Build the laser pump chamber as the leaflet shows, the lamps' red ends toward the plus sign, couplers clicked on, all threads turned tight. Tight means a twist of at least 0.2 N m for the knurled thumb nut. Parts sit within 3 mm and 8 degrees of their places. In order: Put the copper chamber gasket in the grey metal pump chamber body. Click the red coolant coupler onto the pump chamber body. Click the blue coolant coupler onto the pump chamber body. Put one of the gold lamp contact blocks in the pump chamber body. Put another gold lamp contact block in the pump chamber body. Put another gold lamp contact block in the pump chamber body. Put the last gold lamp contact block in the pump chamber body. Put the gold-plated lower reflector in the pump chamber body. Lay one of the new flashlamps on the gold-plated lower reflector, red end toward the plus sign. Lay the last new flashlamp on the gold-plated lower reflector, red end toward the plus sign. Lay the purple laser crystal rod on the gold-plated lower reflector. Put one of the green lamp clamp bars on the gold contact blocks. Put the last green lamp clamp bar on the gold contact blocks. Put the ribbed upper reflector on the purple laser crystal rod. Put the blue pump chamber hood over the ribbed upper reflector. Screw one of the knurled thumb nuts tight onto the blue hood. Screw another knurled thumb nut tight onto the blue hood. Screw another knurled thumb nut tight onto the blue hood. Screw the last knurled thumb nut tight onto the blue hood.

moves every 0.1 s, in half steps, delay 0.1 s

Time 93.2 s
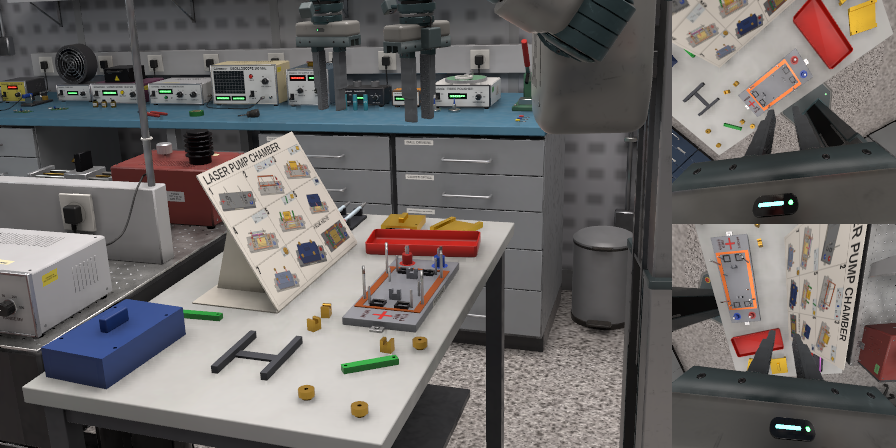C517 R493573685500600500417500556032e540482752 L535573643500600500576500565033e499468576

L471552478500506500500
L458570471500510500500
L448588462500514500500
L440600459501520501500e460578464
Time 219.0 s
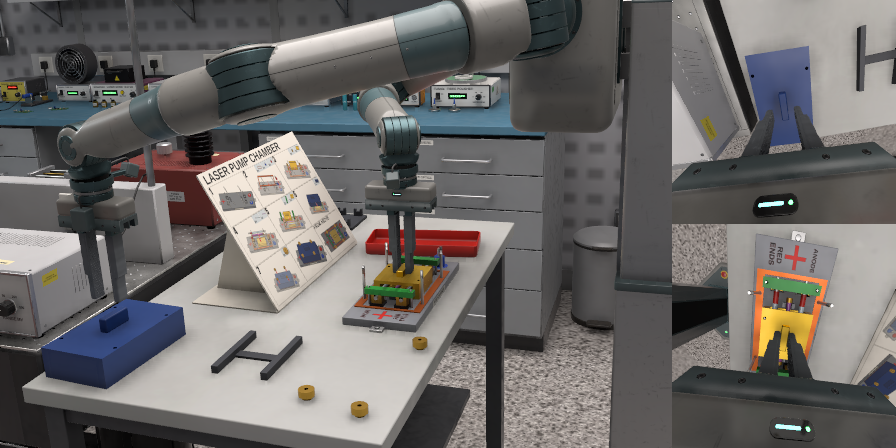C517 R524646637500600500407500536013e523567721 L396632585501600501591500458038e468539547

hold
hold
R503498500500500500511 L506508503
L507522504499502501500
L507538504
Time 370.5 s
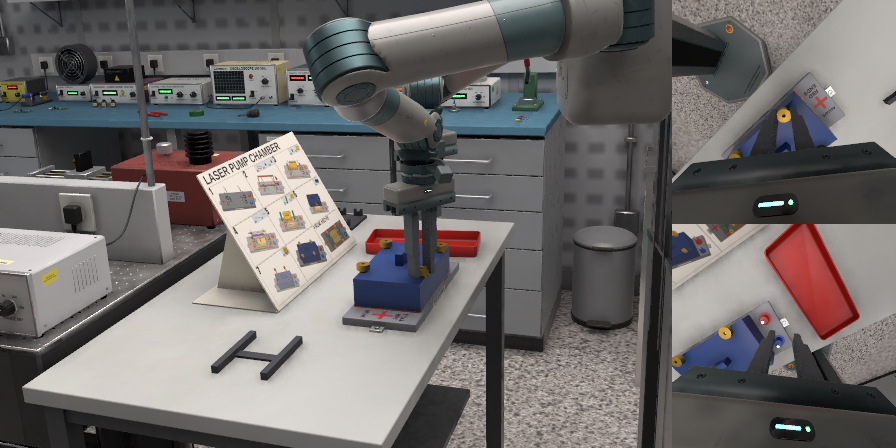C517 R541632678500600500585500552033e554574761 L532640616500600500411500454023e502532547

L501498499499584501500
hold
hold
hold
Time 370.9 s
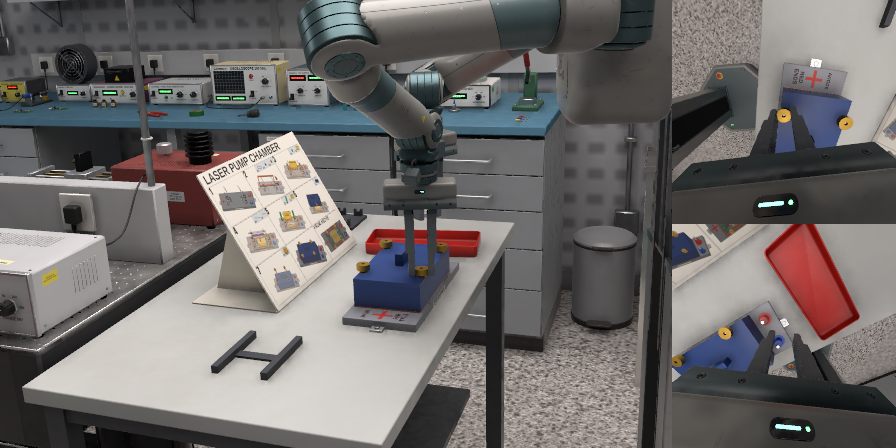C517 R541632678500600500585500552033e554574760 L532640616500600500400500510023e500525553

hold
L501498499499492501510
L503496500499452501500
L503496500499404501500e508538474
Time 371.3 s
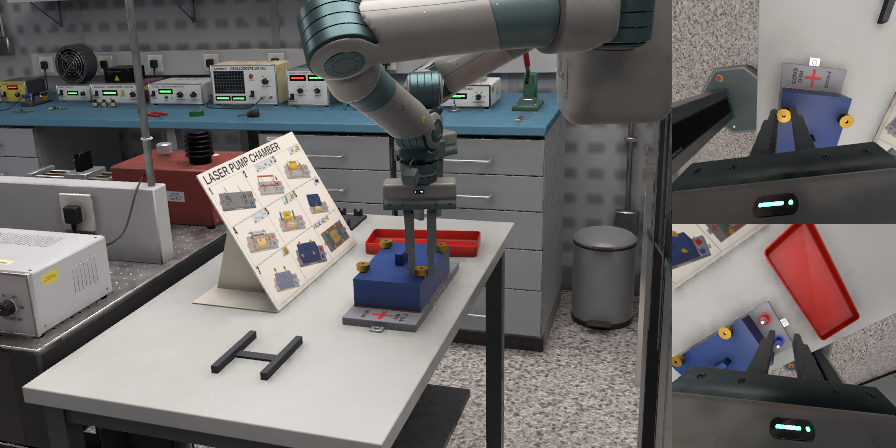C517 R541632678500600500585500552033e554574761 L532640616500600500401500511026e500525553

L504496498500366500500
L503498497500348500500
L503498497501342501500
L501500499500340503500e520566458
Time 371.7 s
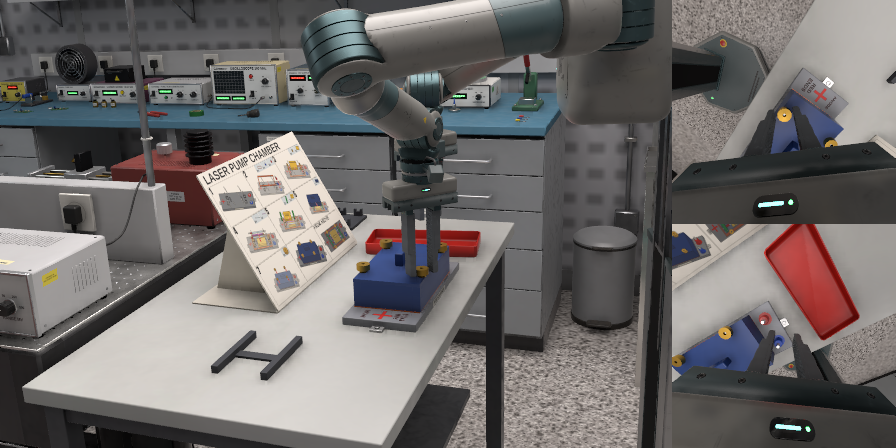C517 R541632678500600500585500552033e554574761 L532639616500600500412500452033e502532548

L501498499500340503500
L503498500501340501500
L503498500501340501500e523558470
L501500499501340501500
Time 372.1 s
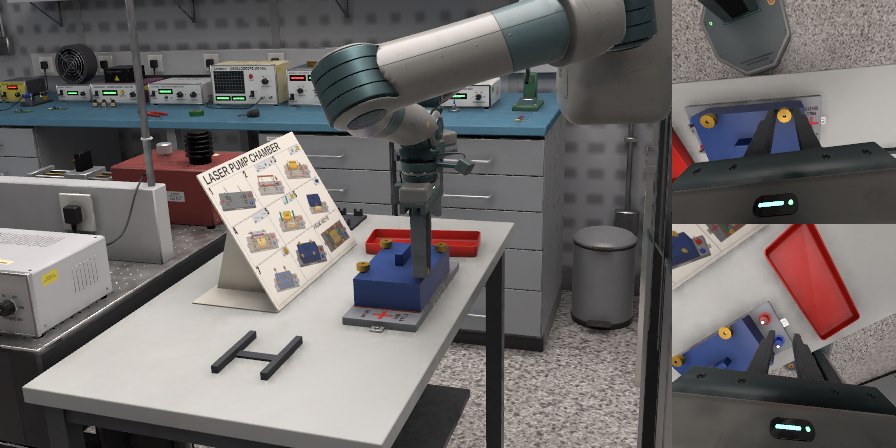C517 R541632678500600500585500552033e554574761 L532639616500600499481499402033e506543541

L501500499501340501500
L501500499501340501500e526556475
L503500500501338501500
L501498501501340501500
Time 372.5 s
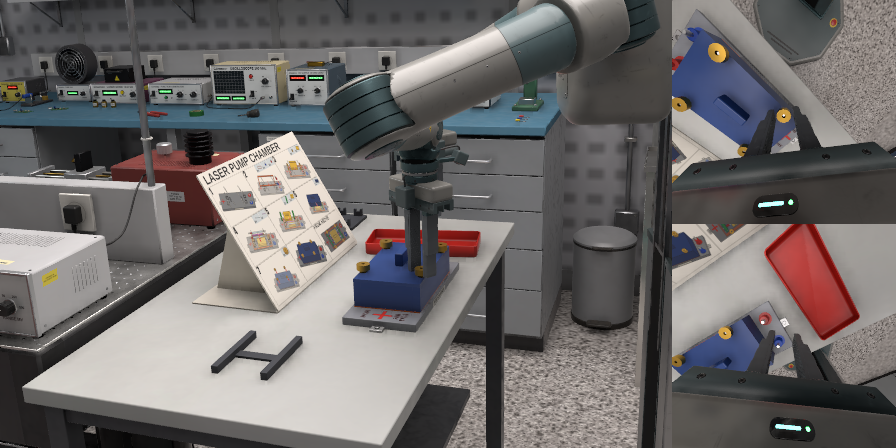C517 R541632678500600500585500552033e554574761 L532639616500600499564500423033e510553537

L501500501501340501500
L501500499500340500500e529556487
L501500499500338500500
L503498500500338503500
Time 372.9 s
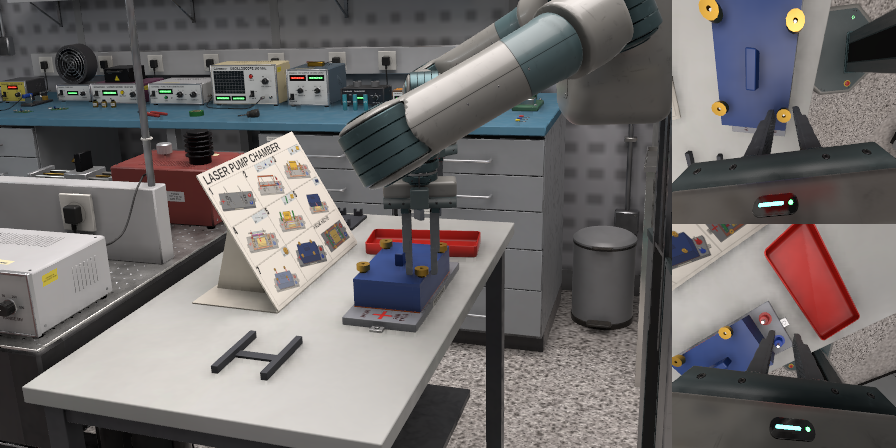C517 R541632678500600500585500552033e554574761 L532639616500600500600500500033e515562534

L503498500500340503500e531554494
L503498500500340503500
L501498499501340501500
L503500500501340501500
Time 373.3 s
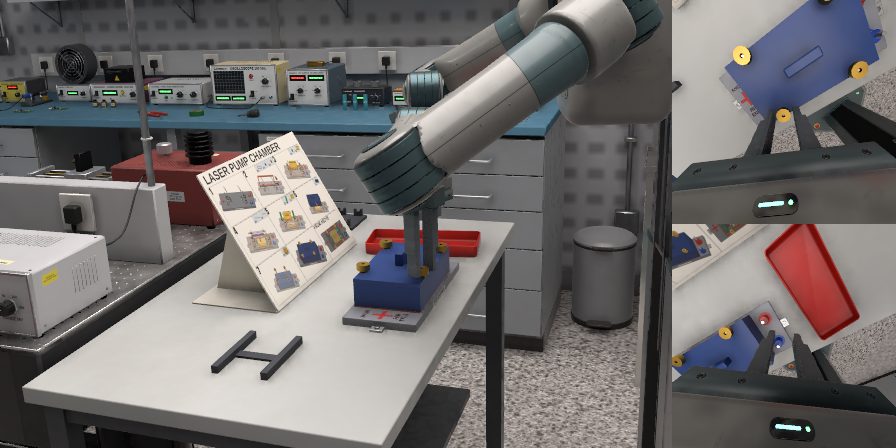C517 R541632678500600500585500552033e554574761 L532639616500600499563501578033e519571533

L503500500501340501500e537556502
L503500500499356501500
L500498500499438501500
L500498500499532501483
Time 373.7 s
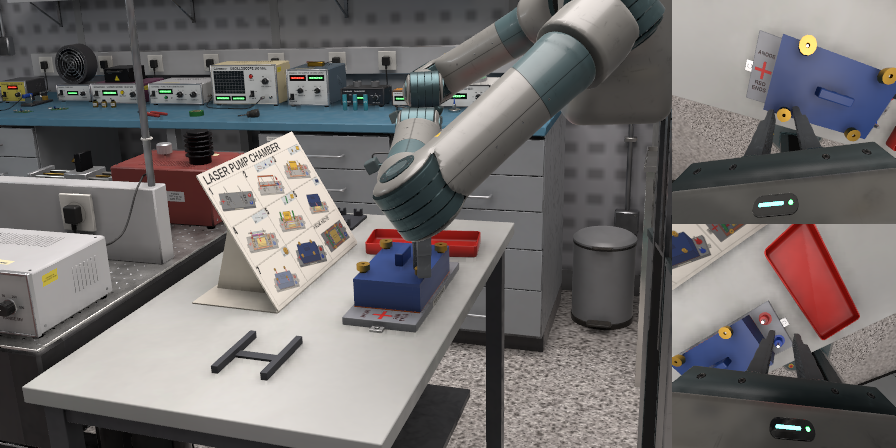C517 R541632678500600500585500552033e554574761 L532639616500600500482500598033e526580532

L500498500500608500500
L503498500500644500500e462442500
L503498500499658499500
L503498500499662499500
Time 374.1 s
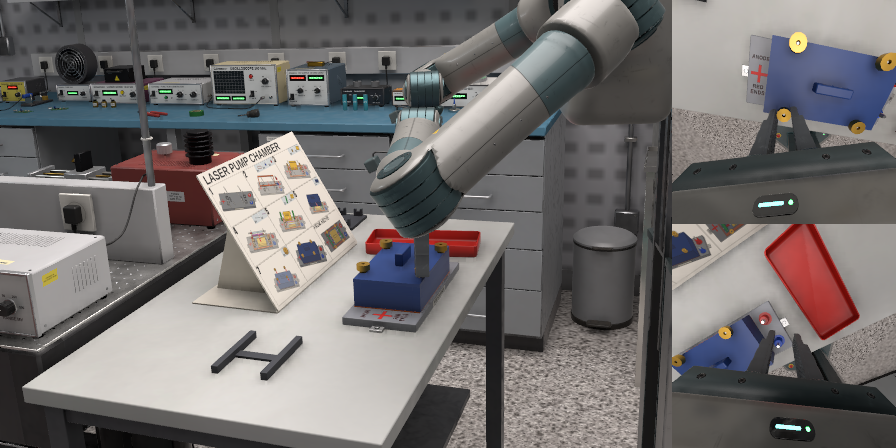C517 R541632678500600500585500552033e554574761 L532639616499600499515501599025e523577532

L503498500499662499500
L503498500499662499500e465440511
L503500500499662499500
L503500500499662499500
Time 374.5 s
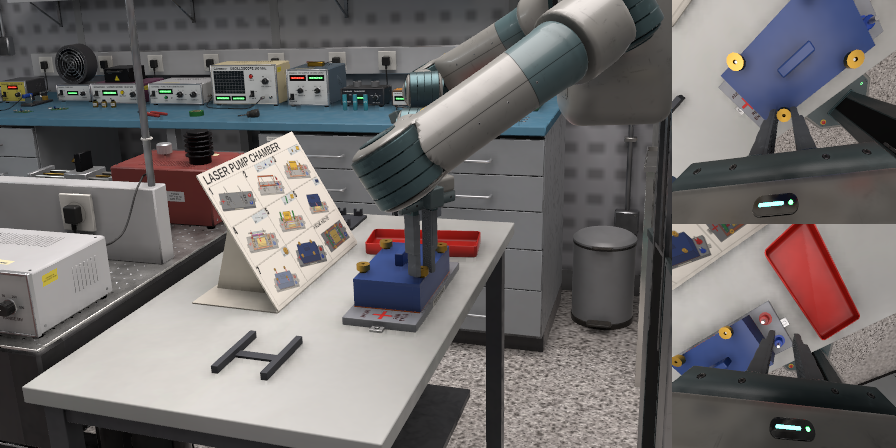C517 R541632677500600500585500552033e554574760 L532640616499600500586501551025e518567533

L503500500499662499500e466436518
L504500501499662499500
L504500501499662499500
L504500501499662499500
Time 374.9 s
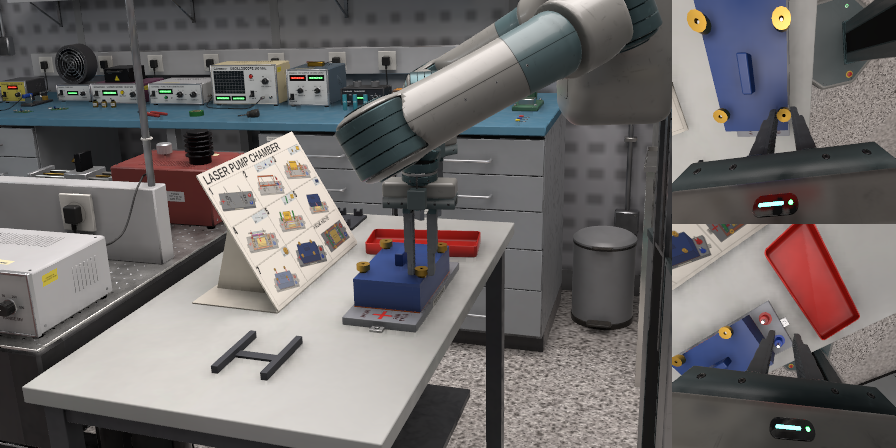C517 R541632677500600500585500552033e554574760 L532640616499600500594501465025e512558535

L504500501499662499500e471438528
L504500501499664499500
L504500501499664499500
L504500501497662500500
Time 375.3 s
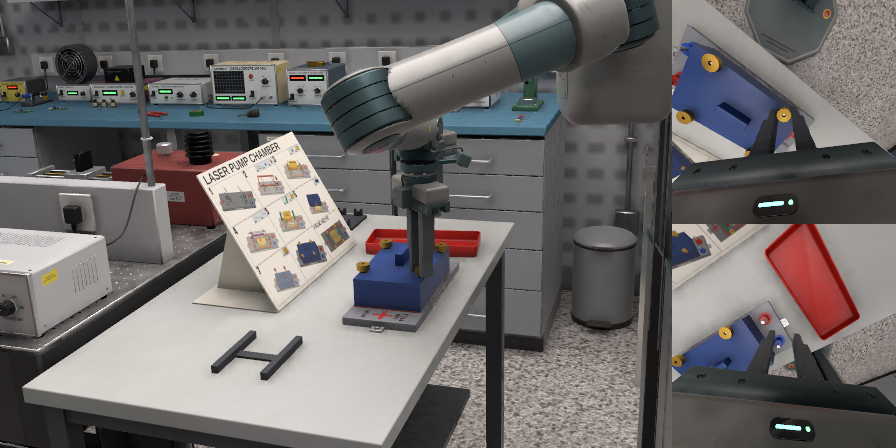C517 R541632677500600500585500552033e554574761 L531640616499600500532500405025e508548538

L506500500497662500500e474436542
L506500500497658500500
L504500498497638500500
L504500498497612500500
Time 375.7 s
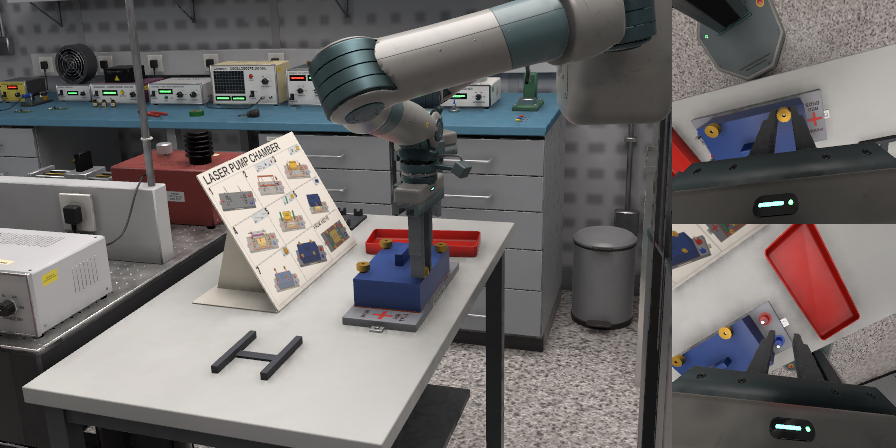C517 R541632678500600500585500552033e554574761 L531640616499600500446500416025e504538543

L504500498497584500500
L504498498497562500500
L503498500500540500500
hold
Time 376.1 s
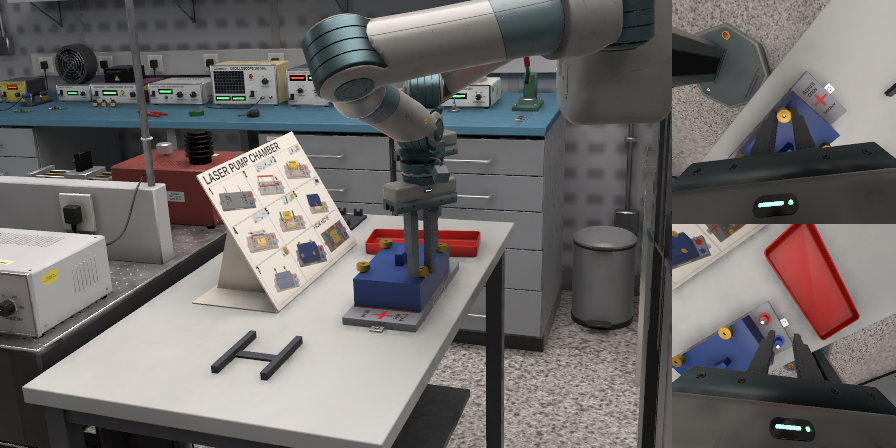C517 R541632678500600500585500552033e554574761 L532640616500600499411499455025e502532548

L501498501500508500490
hold
hold
hold
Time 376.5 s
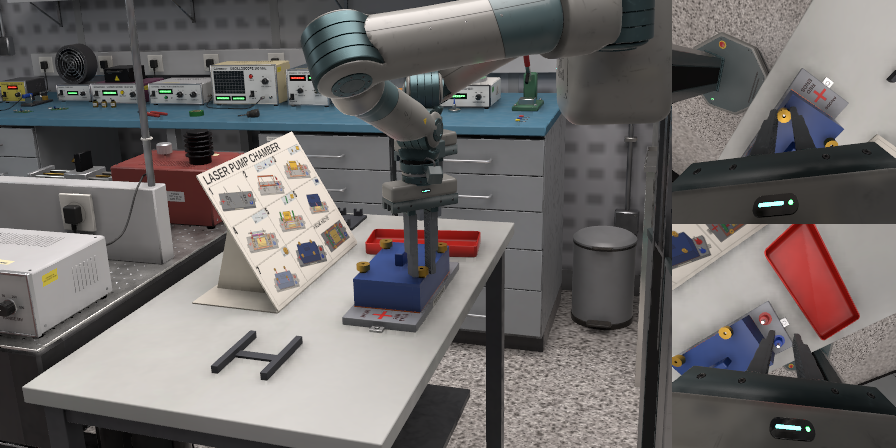C517 R541632678500600500585500552033e554574761 L532640616500600499407500464024e502531549

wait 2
L503498503500512500500e501508493
L503498503501526501500e504514487
L501498501503538500500
L503498500503542500500
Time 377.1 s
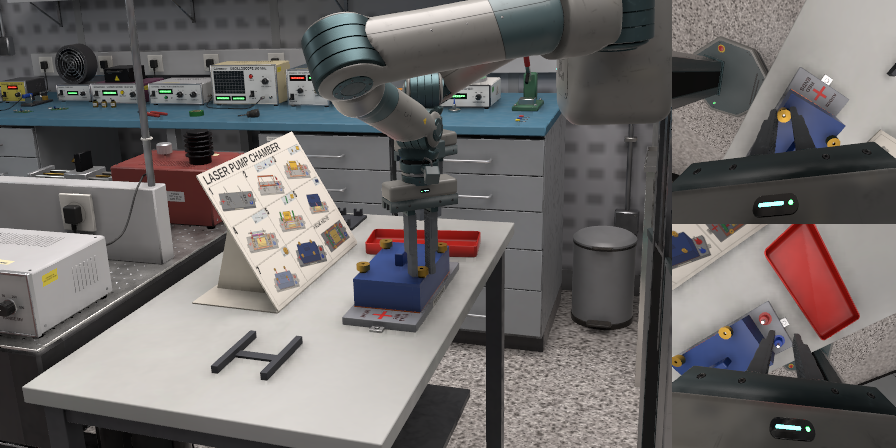C517 R541632678500600500585500552033e554574761 L532640616500600499404500471024e502532548

L503498500500546500500
L503498500500544500500
L503498500500534500500
hold
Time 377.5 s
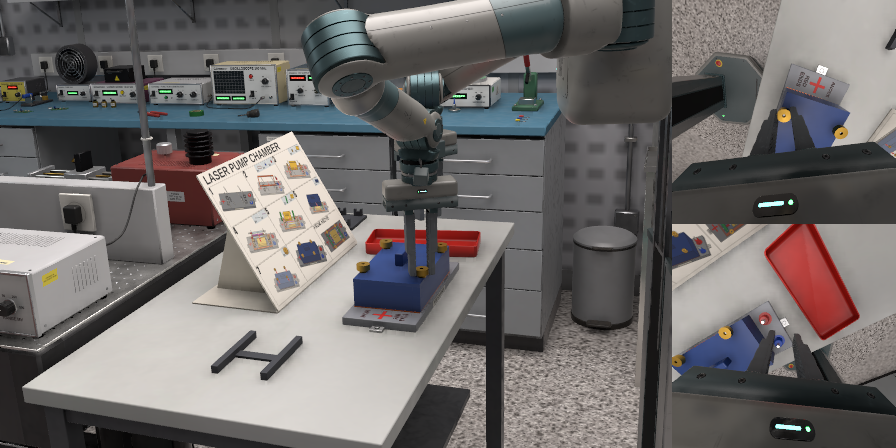C517 R541632678500600500585500552033e554574761 L532640616500600500400500493023e502531548

hold
hold
hold
L503498500500504500510
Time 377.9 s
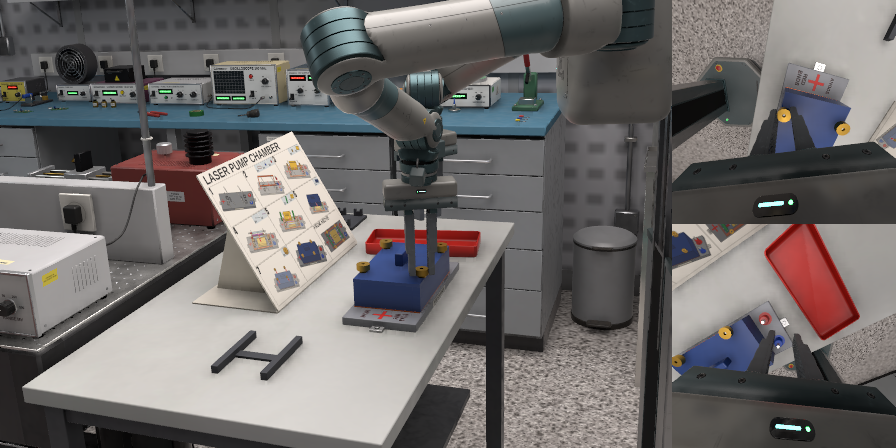C517 R541632678500600500585500552033e554574761 L532640616500600500400500497023e502530549

L503496500
hold
L501492499
L501482499
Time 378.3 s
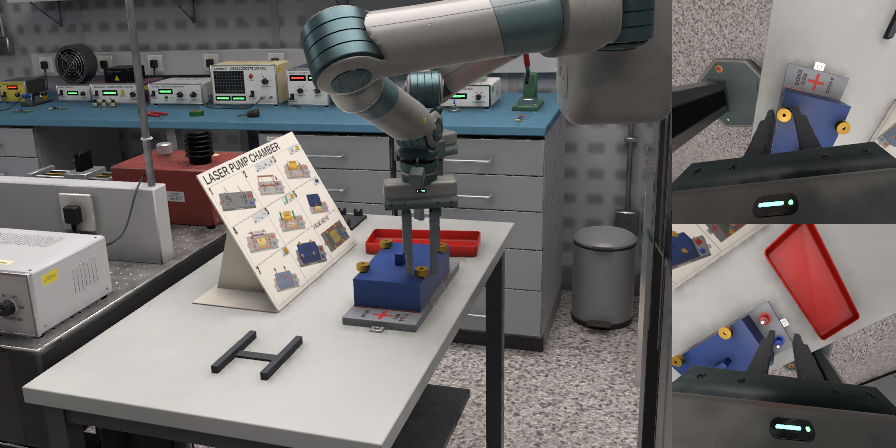C517 R541632678500600500585500552033e554574761 L532639616500600500400500499033e502530549

L501470499
L501460499499498501500
L500454494499494501500
L501448487500486500500
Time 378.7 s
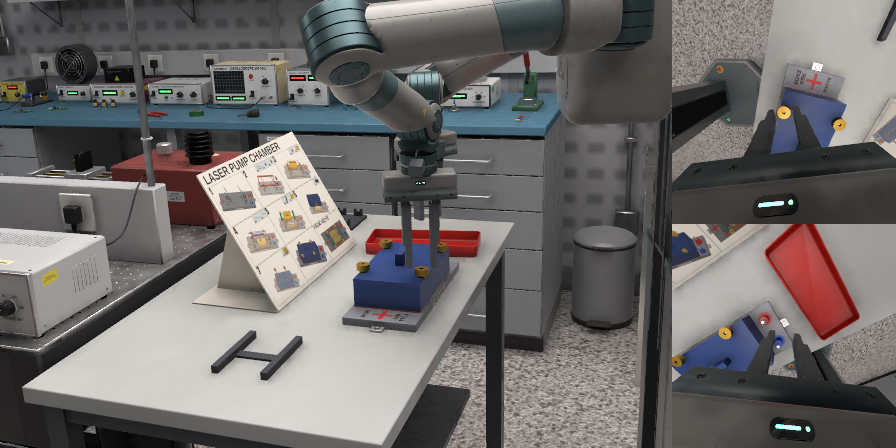C517 R541632678500600500585500552033e554574761 L532635616500600500400500499033e502527548

L499442477500476500500
L498440465500468500500
L496438452500460500500
L496442444500458500500
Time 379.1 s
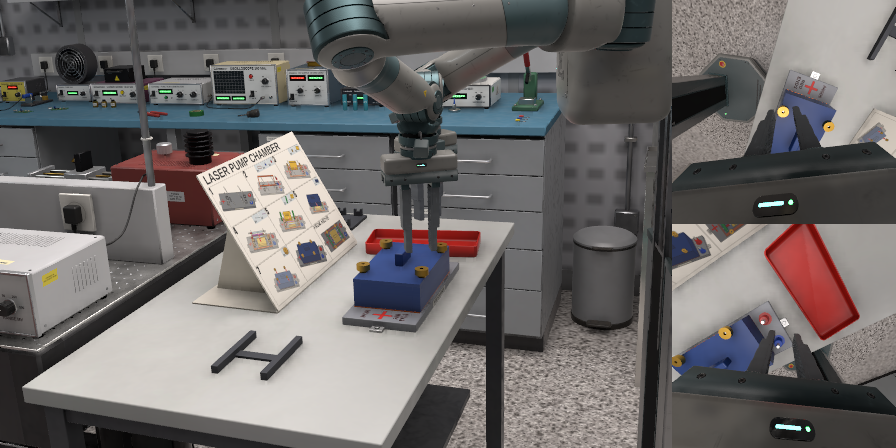C517 R541632678500600500585500552033e554574761 L531626612499600500401499486033e503521543

L493446441500460500500
L493456444500464500500
L492466451500470500500e535474437
L493482463499478499500e524484457
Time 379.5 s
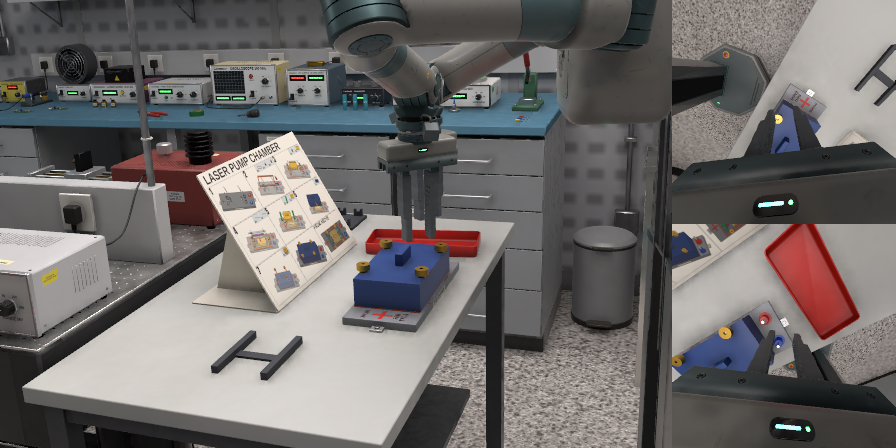C517 R541632678500600500585500552033e554574761 L530618603499600500407500465033e509515530

L497496475e515492473
L500502486500494500500
hold
L501500499500498500500
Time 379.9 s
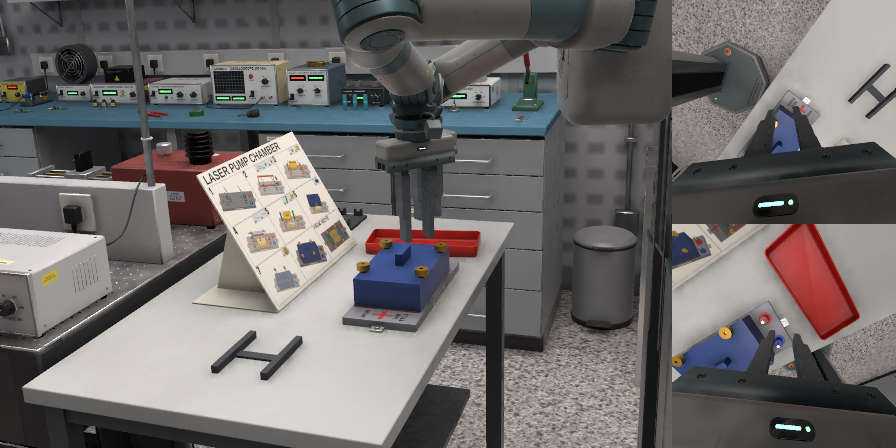C517 R541632678500600500585500552033e554574761 L529617599500600500409500458033e512513524

hold
hold
hold
hold
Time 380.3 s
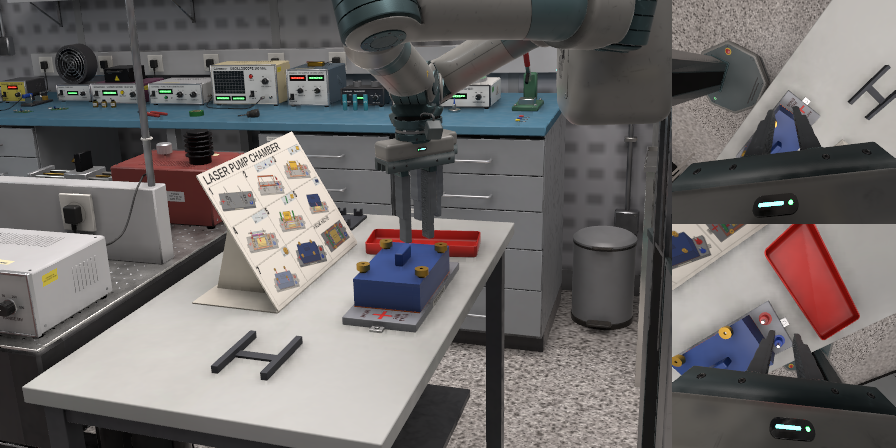C517 R541632678500600500585500552033e554574761 L529617599500600500410500457033e513514524

hold
hold
hold
hold
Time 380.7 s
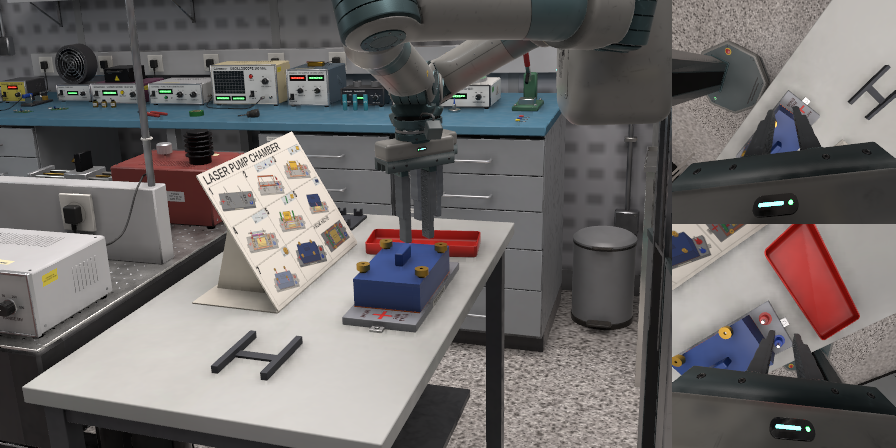C517 R541632678500600500585500552033e554574761 L529617599500600500410500457033e513514524

hold
hold
hold
hold
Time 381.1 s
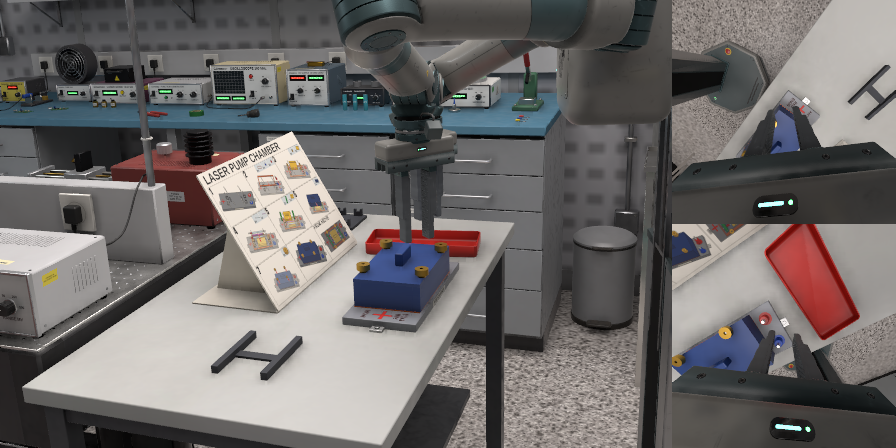C517 R541632678500600500585500552033e554574761 L529617599500600500410500457033e513514524

done
